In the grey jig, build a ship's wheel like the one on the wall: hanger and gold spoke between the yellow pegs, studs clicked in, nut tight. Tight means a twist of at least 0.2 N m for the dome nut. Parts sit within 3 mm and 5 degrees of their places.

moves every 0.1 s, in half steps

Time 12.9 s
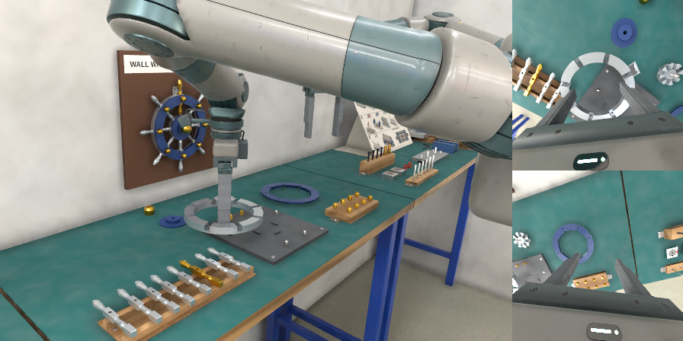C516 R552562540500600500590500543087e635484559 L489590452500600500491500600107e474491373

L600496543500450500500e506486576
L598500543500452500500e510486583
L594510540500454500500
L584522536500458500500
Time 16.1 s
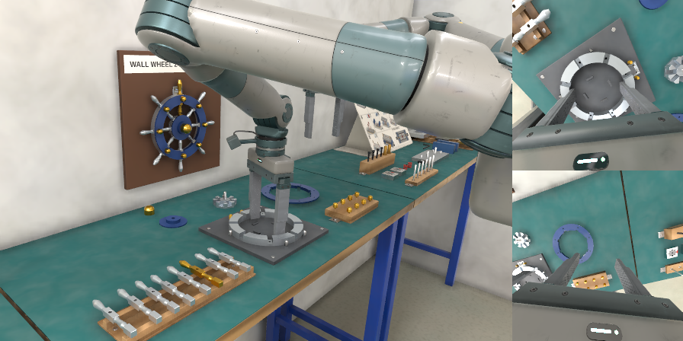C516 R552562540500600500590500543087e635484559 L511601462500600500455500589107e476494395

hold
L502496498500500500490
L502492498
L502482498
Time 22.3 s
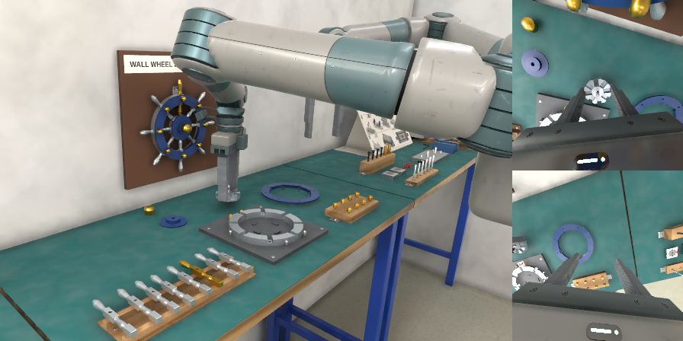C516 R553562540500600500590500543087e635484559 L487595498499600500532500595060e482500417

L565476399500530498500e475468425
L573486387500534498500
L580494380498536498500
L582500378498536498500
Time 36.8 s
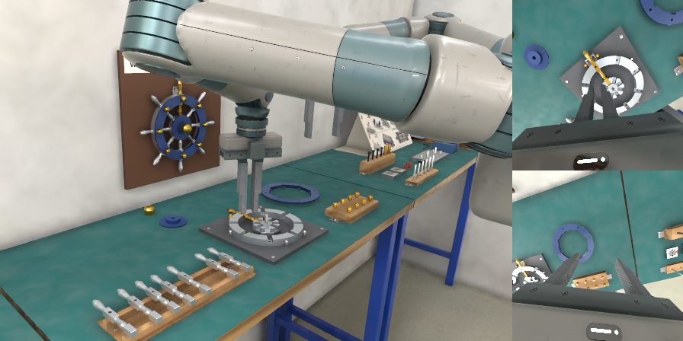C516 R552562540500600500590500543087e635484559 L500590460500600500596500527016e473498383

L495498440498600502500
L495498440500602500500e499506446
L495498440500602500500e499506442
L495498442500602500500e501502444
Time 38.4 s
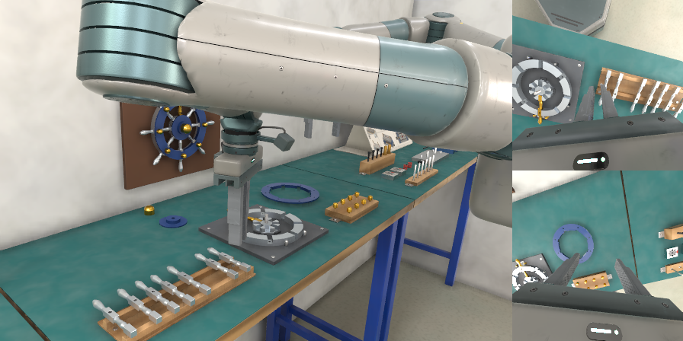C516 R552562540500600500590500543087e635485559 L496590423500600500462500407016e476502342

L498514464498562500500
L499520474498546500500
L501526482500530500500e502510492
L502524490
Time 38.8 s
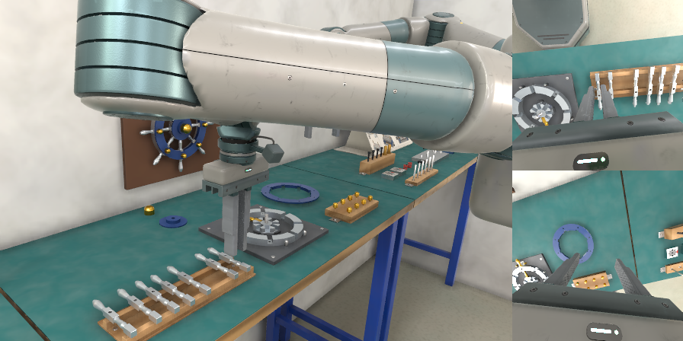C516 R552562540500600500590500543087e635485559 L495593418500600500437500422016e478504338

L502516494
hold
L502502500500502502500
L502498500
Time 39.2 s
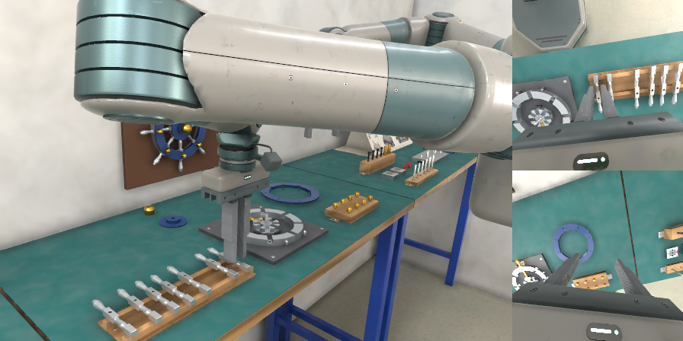C516 R552562540500600500590500543087e635484559 L495596417500600500435500424016e478505338

hold
L502498500500500500500
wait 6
L504498500
hold
hold
hold
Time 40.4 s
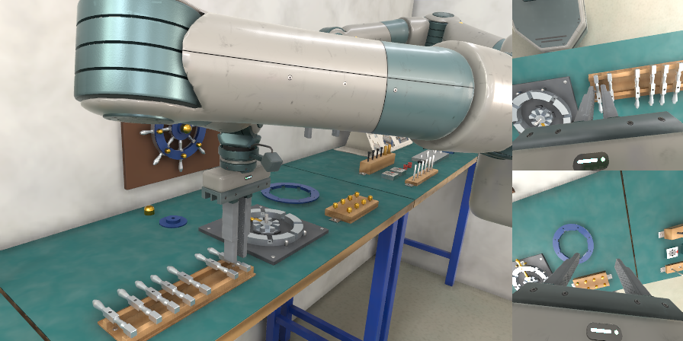C516 R552562540500600500590500543087e635484559 L495596418500600500435500424016e477505338

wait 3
L500504500
L500512500
L500520500
L502520500
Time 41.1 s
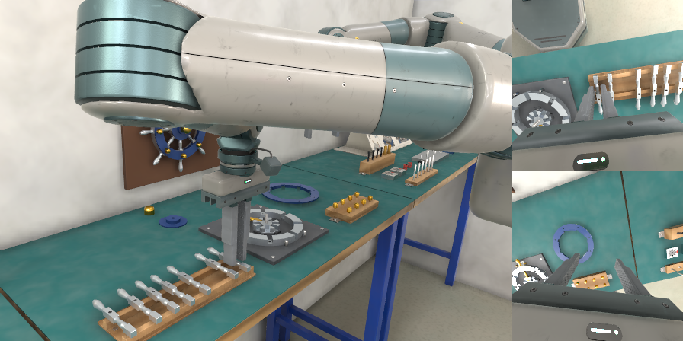C516 R552562540500600500590500543087e635484559 L495598418500600500435500424016e477506338

L502514500
hold
hold
L502500500500500500484
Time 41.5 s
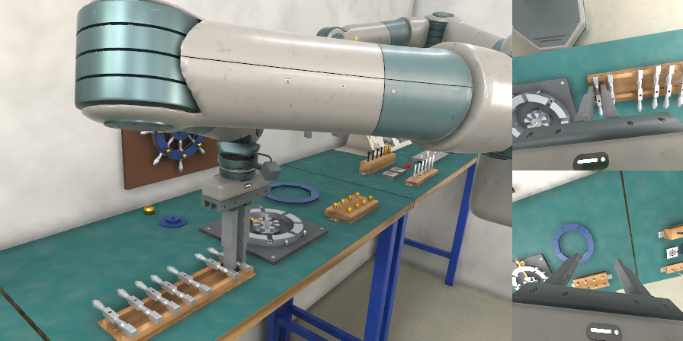C516 R552562540500600500590500543087e635484559 L495600418500600500435500424016e477507339

hold
L502498500
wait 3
L502486500
L504474504500498500500
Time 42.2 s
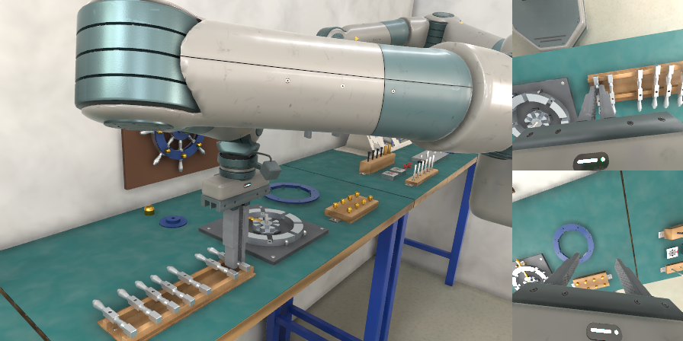C516 R552562540500600500590500543087e635485559 L495599418500600500435500424009e477507339

L503460520502488500500
L506456542506478500500
L507462564508466500500
L506472582510458500500e483478567
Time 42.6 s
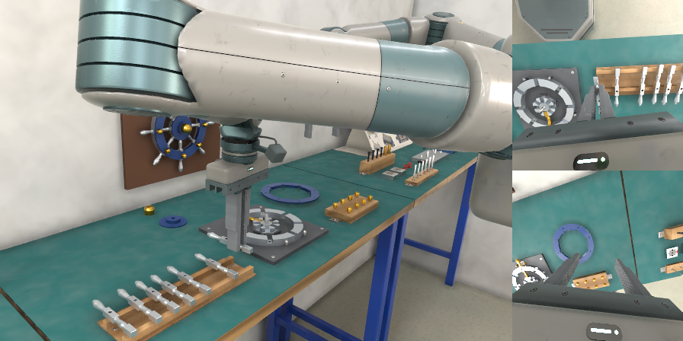C516 R552562540500600500590500543087e635484559 L496593425500600503445502417009e476504342

L508484590510454498500
L508492592512452499500
L508496592512452499500
L508496594512452499500
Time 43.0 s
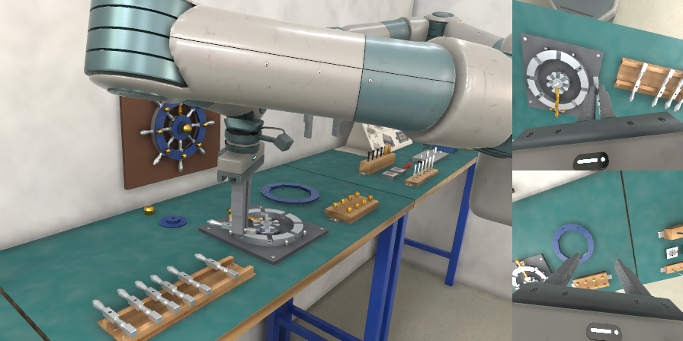C516 R552562540500600500590500543087e635484559 L497592440499600508469508405009e474502354

L508498594512452497500
L508500594512452495500
L508506588512454495500e493508570
L508512578510458494500e495508566
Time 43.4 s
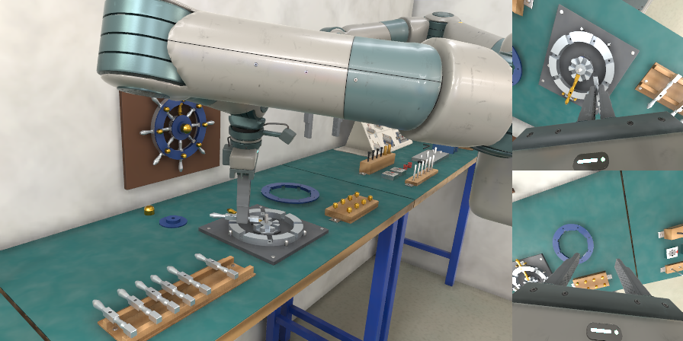C516 R552562540500600500590500543087e635484559 L498592455499599514495514401009e472502366

L505518558508470496500
L504522538506480498500
L503518518
hold
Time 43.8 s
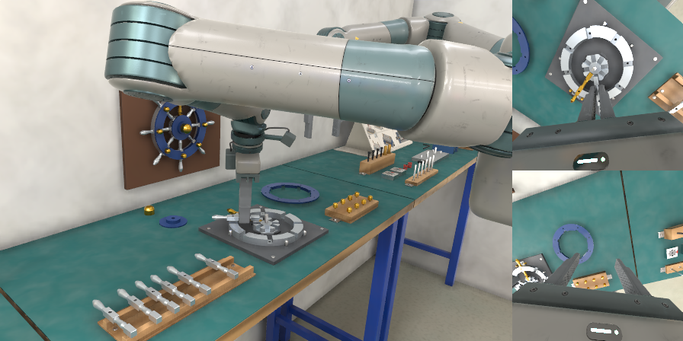C516 R552562540500600500590500543087e635484559 L498596461499599517507517402009e472504372

hold
hold
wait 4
L502504500
L502508500
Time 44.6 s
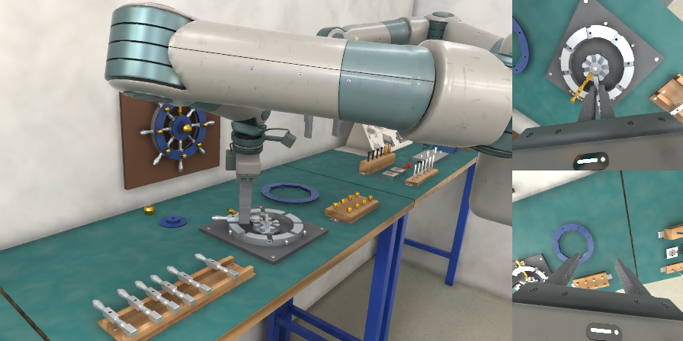C516 R552562540500600500590500543087e635484559 L498596461499599517507517402009e472505373

L502510498
L502506496
L502504496
L502504496498500500500
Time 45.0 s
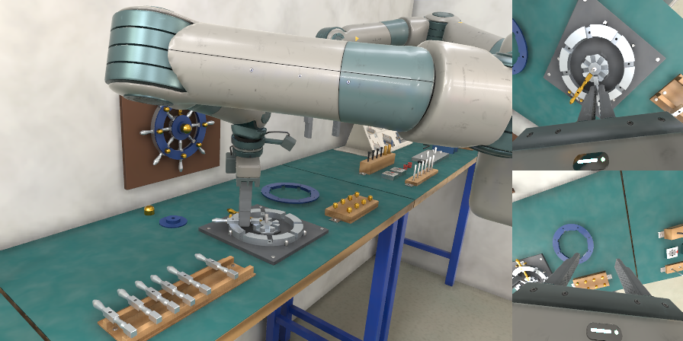C516 R552562540500600500590500543087e635484559 L498598461499598517507517402009e472506373

L502506498490500500500
L502508498478500497500
L502508500472500497500
L504508500472500499500
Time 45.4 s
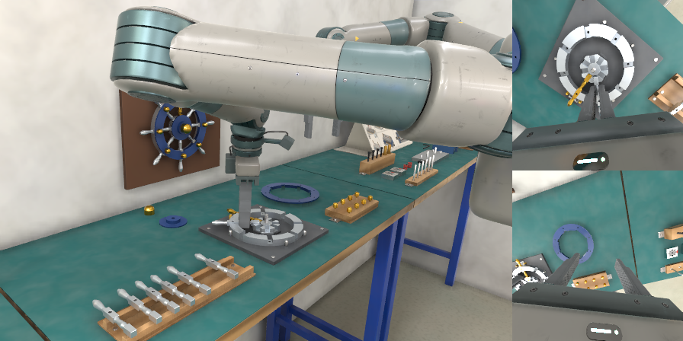C516 R552562540500600500590500543087e635484559 L498599461500600508507508401009e472505379

hold
L502502500490500502500
hold
hold
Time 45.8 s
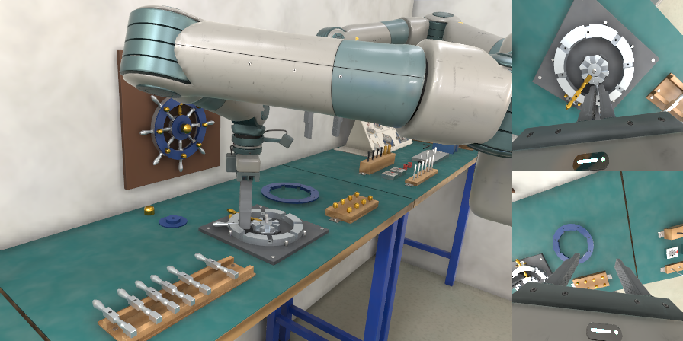C516 R552562540500600500590500543087e635484559 L499600461500600500507500400009e473504385

L500498498500500500500
hold
hold
L502498498500500500510
L502496498500500500507
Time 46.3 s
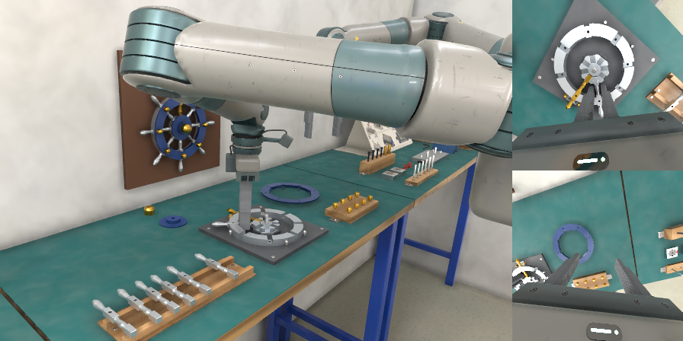C516 R552562540500600500590500543087e635484559 L499600461500600500507500400019e473504385

L502484500
L500472496500502500500
L499458480500508500500
L496450460500518500500e500472456
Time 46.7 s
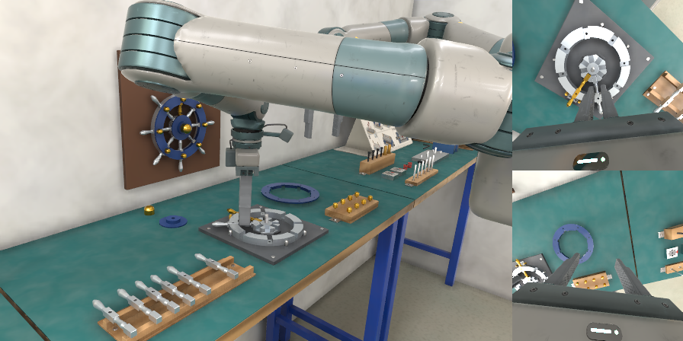C516 R552562540500600500590500543087e635484559 L498597460500600500506500400016e473503383

L491454432500530500500e499476428
L486466409500540500500e500484406
L485482395500546500500e503498394
L483492389500550500500e507506388
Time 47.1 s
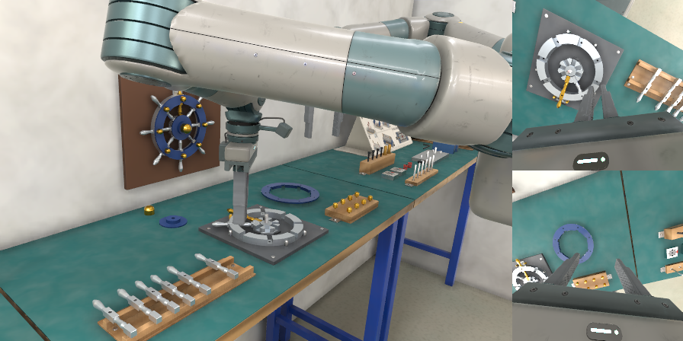C516 R552562540500600500590500543087e635484559 L496591445500600500483500401016e472499369

L483496389500550500500
L483498389500550500500
L485500389500550500500
L485502389498550500500
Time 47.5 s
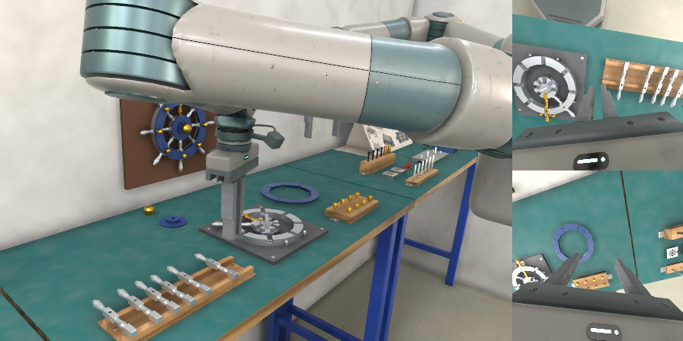C516 R552562540500600500590500543087e635484559 L493591428500600501456501410016e475502349

L485508393498548500500
L486516403498544500500
L491524430500532500500
L496528456500520500500
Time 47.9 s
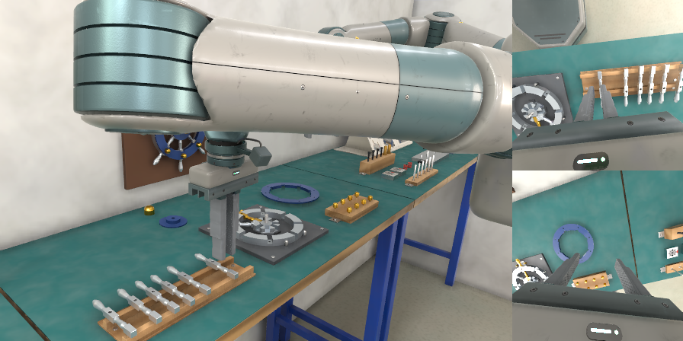C516 R552562540500600500590500543087e635484559 L490593413500600500437500422016e480506332

hold
L500510492
hold
L502500498
hold
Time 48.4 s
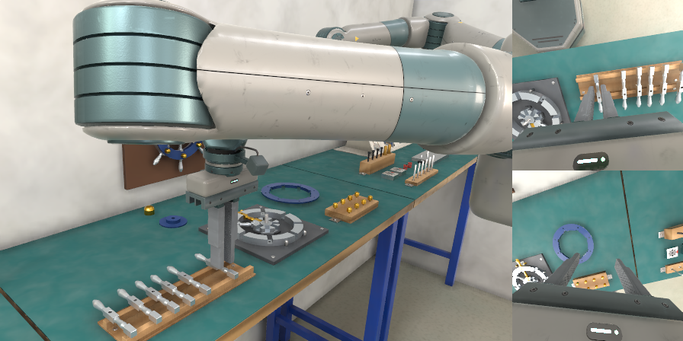C516 R552562540500600500590500543087e635484559 L490596412500600500435500424016e481508329

hold
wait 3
L502506500e498494508
L502514500
L502518500
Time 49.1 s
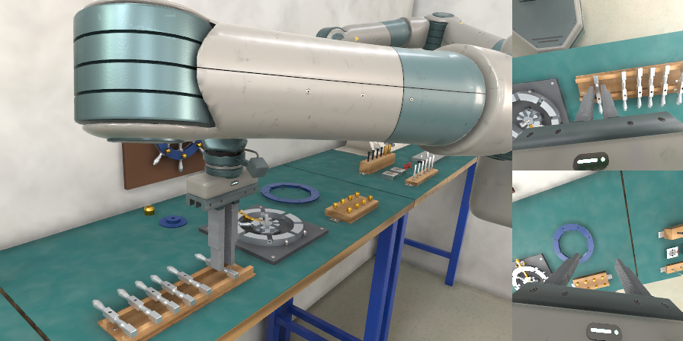C516 R552562540500600500590500543087e635485559 L490597411500600500435500424016e481507329

L502518502
L502514500
hold
hold
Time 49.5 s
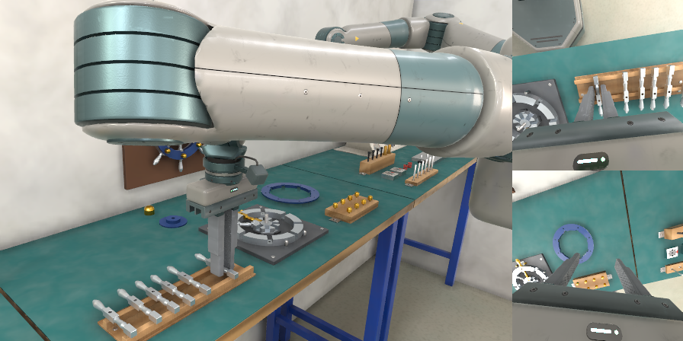C516 R552562540500600500590500543087e635485559 L490600412500600500435500424016e480508330

L502498500500500502484
hold
hold
hold
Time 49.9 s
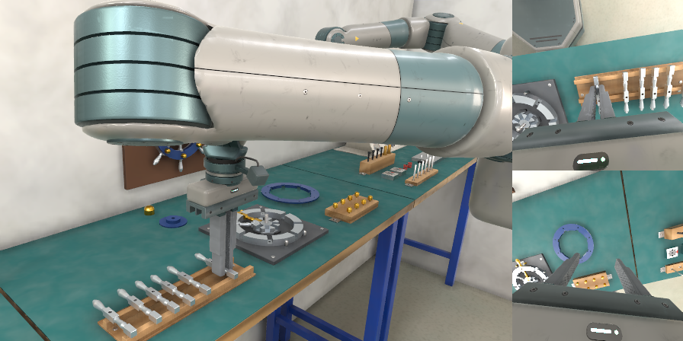C516 R552562540500600500590500543087e635485559 L490600412500600500435500424009e480508330

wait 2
L504486500
L504476502
L506462508500490500500
L507458518502480502500
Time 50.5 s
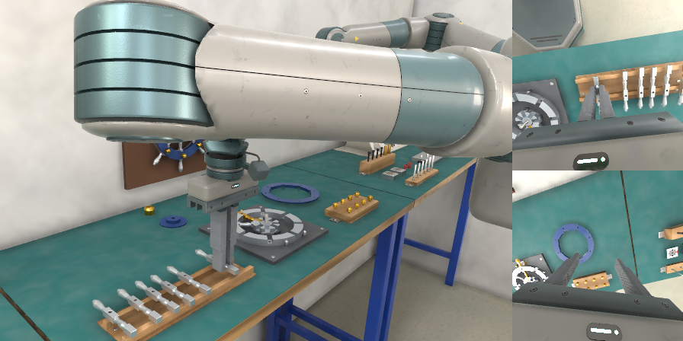C516 R552562540500600500590500543087e635485559 L490597412500600500436500423009e480507330

L513462533502464502500
L516470545504452504500
L519482557506438504500
L523490569508426504500e477482573
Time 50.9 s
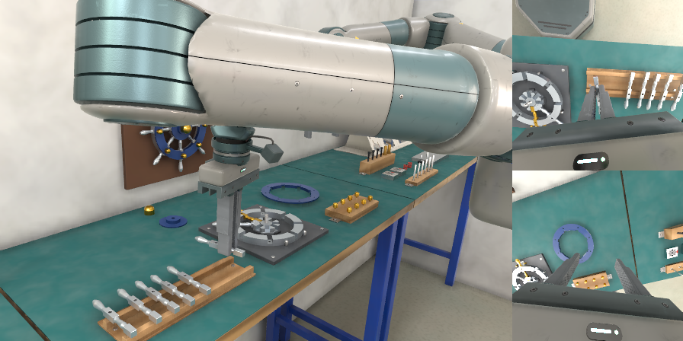C516 R552562540500600500590500543087e635485559 L492592418498600501456500410009e478505336

L524496577510416504500e476482585
L526496581512412505500
L528498583512408503500
L528496583514408503500
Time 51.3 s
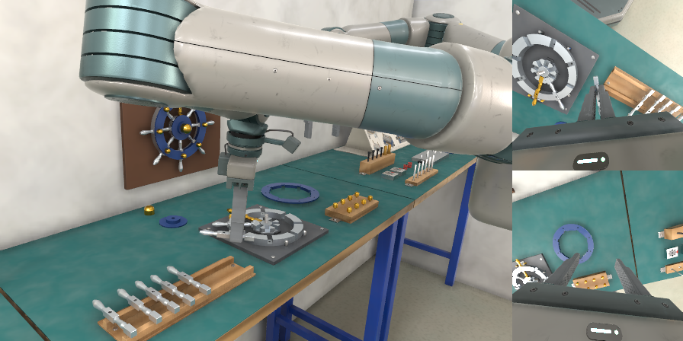C516 R552562540500600500590500543087e635485559 L496592431494600505502505400009e475502349

L528498583514408503500
L526498579516412501500
L525500573516420501500
L521502563514428499500e495500574
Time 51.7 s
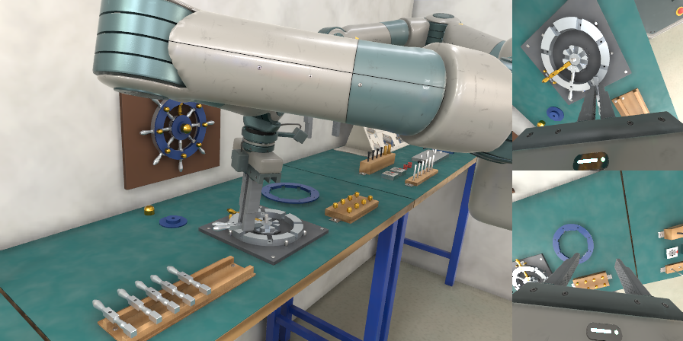C516 R552562540500600500590500543087e635485559 L500592444490599509549513414009e473503363

L518508553512442499500e495504562
L516512541510454498500
L513520529508468500500
L507522516504480500500
